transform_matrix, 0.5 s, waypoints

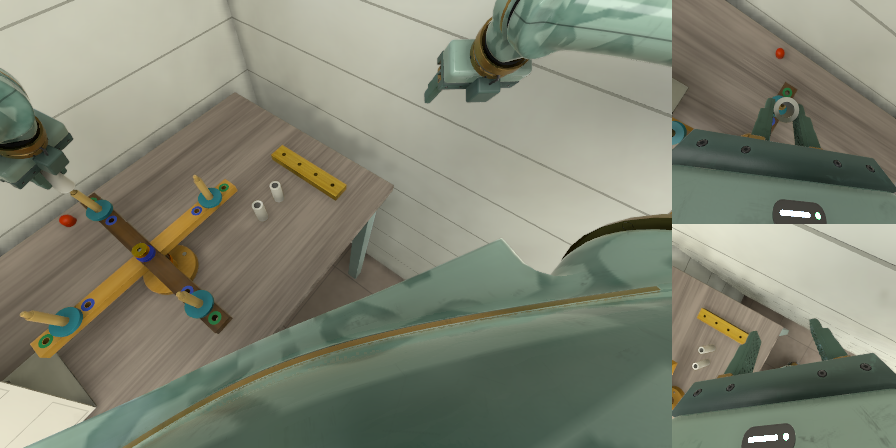R 413 -380 317, 47 -17 -86, -35 -94 -1, 68. L 588 332 239, 32 39 -86, 76 -65 -1, 26. Base. Camera 100 -25 638, 43 -18 -89, -39 -92 0
right matrix: 0.809 -0.347 0.473 0.413 -0.303 -0.938 -0.171 -0.380 0.503 -0.005 -0.864 0.317; gripper: 0.068
left matrix: 0.563 0.763 0.318 0.588 0.656 -0.647 0.389 0.332 0.502 -0.011 -0.865 0.239; gripper: 0.026
base: 0.000 0.000 0.000

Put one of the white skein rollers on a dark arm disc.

right matrix: 0.809 -0.347 0.474 0.412 -0.303 -0.938 -0.171 -0.380 0.503 -0.005 -0.864 0.317
left matrix: 0.562 0.762 0.322 0.593 0.654 -0.648 0.390 0.336 0.506 -0.008 -0.863 0.219; gripper: 0.016
